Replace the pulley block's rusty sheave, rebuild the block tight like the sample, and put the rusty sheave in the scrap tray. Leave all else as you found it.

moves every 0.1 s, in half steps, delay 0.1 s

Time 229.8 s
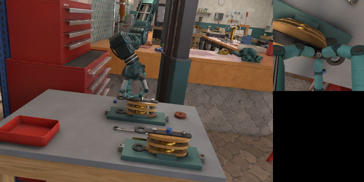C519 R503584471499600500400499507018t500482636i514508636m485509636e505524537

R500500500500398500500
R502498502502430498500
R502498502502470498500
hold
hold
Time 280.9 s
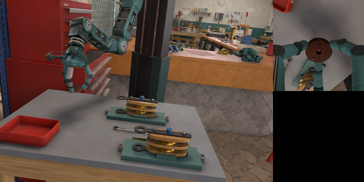C519 R445573459500600500510500600049t500468652i529517652m472516652e479538530

Ri469488486m530489486
Ri469488486m530489486
Ri469488486m530489486
Ri469488486m530489486
Ri469488486m530489486
Ri469488486m530490487
Ri469488486m530490487
Ri469488486m530490487
R497494492i469488486m530490487
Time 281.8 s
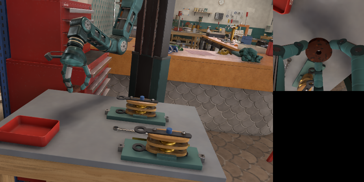C519 R444573459500600500511500599049t500468652i529517652m472516652e479538530

R490486479i469488486m530490487
R479476460i469488486m530490487
R469466439i469488486m530490487
R461456424500498500500i469488486m530490487
R456452418i469489486m530490487
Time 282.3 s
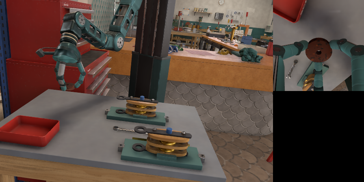C519 R438567447500600500510500599049t500468652i529517652m472516652e472529518

R454450417i469489486m530490487
R454450415i469489486m530490487
R456450418498498500500i468489486m531490487
R461454424i468489486m531490487
R466462435i468489486m531490487
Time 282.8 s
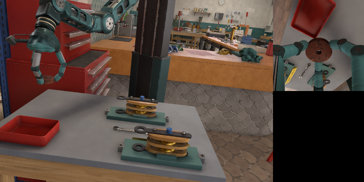C519 R428556427501600501509499600049t500468652i529517652m472516652e463511502

R474472453i469489486m531490486
R485482474i469489486m531490486
Rt500519493i469489486m531490486
Ri469489486m531490486
Ri468489486m531490486
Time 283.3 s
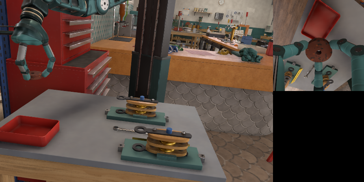C519 R423551418500600500509500600049t500468652i529517652m472516652e458492493

Ri468489486m531490486
R498504502i469489486m531490486
R496514504500498500500i469489486m531490486
R495522509i469489486m531490486
R495522509500498500500i468489486m531490486
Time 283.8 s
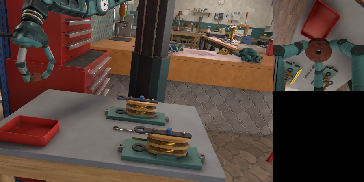C519 R423553419500600500508500600049t500468652i529517652m472516652e458493493

R495516507i468489486m531490486
Ri468489486m531490486
R500500502i469489486m531490486
Ri469489486m531490486
Ri469489486m531490486
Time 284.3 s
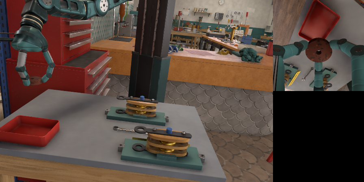C519 R422556420500600500507500600049t500468652i529517652m472516652e457494494

R500500500i468489486m531490486
R500510500i468489486m531490486e500510500
R500522500i468489486m531490486e500524500
R500534500i469489486m531490486e500538500
R500542500i469489486m531490486e500542500
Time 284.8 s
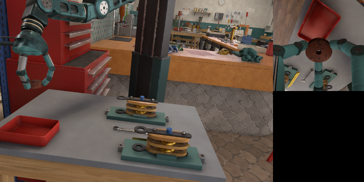C519 R422560420500600500507500600049t500468652i529517652m472516652e457498494

R500552500i468489486m531490486e500542498
R500552500i468489486m531490486e500540498
R500546500i468489486m531490486e500542500
R500540500i468490486m531490486e500542500
R500540500i468490486m531490486e500542500
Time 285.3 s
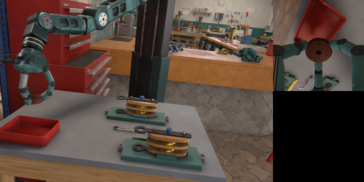C519 R422574420500600500507500600049t500468652i529517652m472516652e457510494

R500540500i468490486m531490486e500544500
R500540500i468490486m531490486e500546500
R500544502i468490486m531490486e500546500
R500540502i468490486m531490486e500544500
R500540500i468490486m531490486e500540500
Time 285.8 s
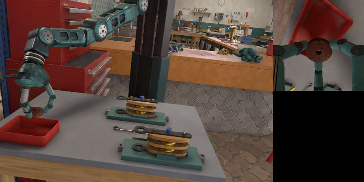C519 R422585420500600500507500600049t500468652i529517652m472516652e457519494

R500540500i468490486m531491486e500540500
R500540500i468490486m532491486e500540500
R500536500i468490486m532491486e500542500
R500536500i468490486m532491486e500542500
R500532500i468490486m532491486e502544500
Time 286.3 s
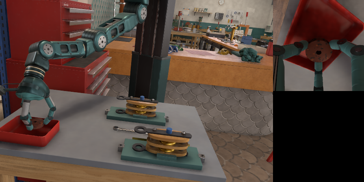C519 R422595420500600500507500600049t500468652i529517652m472516652e457530494

R500522500i468490486m532491486e502538500
R500510500i468490486m532491486
Ri468490486m532491486
Rt500518493i468490486m532491486
Ri468490486m532491486
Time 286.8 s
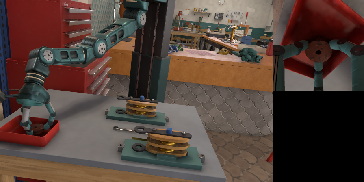C519 R422599420500600500507500600049t500468652i529517652m472516652e457537494

Ri468490486m532491486
Ri468490486m532491486
R500502502i468490486m532491486
R500506502i468490486m532491486
R500508500i468490486m532491486
R500506500i468490486m532491486
R500508500i468490486m532491486
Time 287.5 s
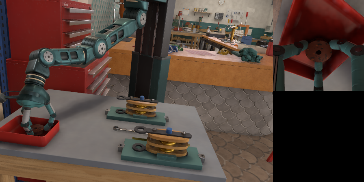C519 R422601420500600500507500600049t500467652i529517652m472516652e457537494

R500508500i468490486m532491486
R500504500i468490486m532491486
Ri470491487m531492486
Ri470491487m531492486
Ri470491487m531492487
R500504500t500516495i474491490m527492490
Rt500507498i488497497m512497497
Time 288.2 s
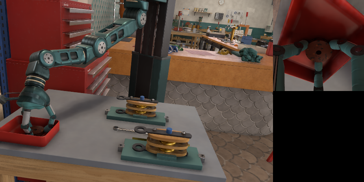C519 R422602420500600500507500600049t500468652i529517652m472516652e457536494

R500502500t500499500i500500501m500500501
Rt500499500i501501500m499501500
R500500500t500499500i501501500m499501500
Rt500498499i502501499m498501499
Rt500497500i503501500m498501500
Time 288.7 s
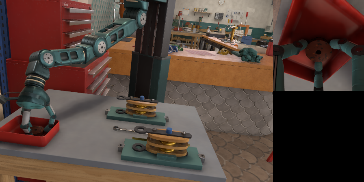C519 R422602420500600500507500600053t500465652i531518652m470517652e457536494

Rm497502500
Rm498501500
hold
R500490500
R500474500
R500456502m499500500
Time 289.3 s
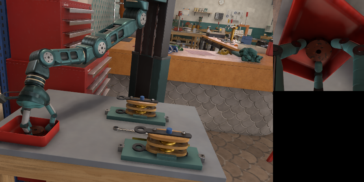C519 R422599420500600500507500600059t500462652i533519652m467519652e457537494

R500442502t500499500
R502436500
R500434500
R500448500t500499500
R500462500
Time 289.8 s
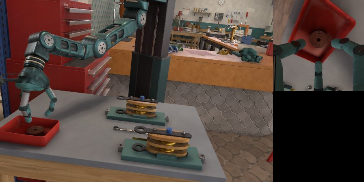C519 R422585420500600500507500600060t500462652i533519652m467519652e457537494

R500480500
R500492500
hold
hold
hold
